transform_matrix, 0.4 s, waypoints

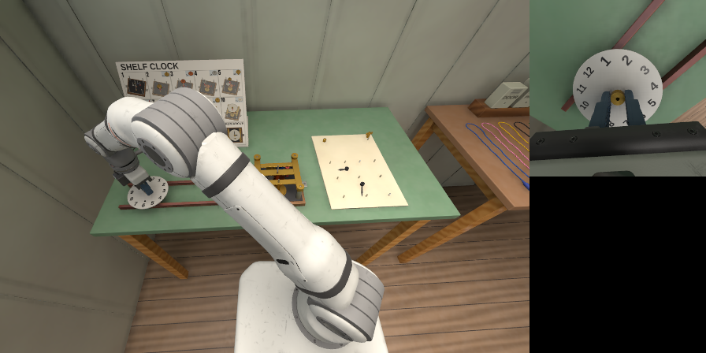R 391 549 35, 0 0 -100, -63 -78 0, 20. Camera -2 152 625, 60 0 -80, 0 -100 0
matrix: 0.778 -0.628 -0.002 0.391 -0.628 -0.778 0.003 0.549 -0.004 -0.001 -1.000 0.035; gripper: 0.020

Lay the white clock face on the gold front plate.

matrix: 0.779 -0.627 -0.002 0.405 -0.627 -0.779 0.004 0.408 -0.004 -0.002 -1.000 0.085; gripper: 0.000
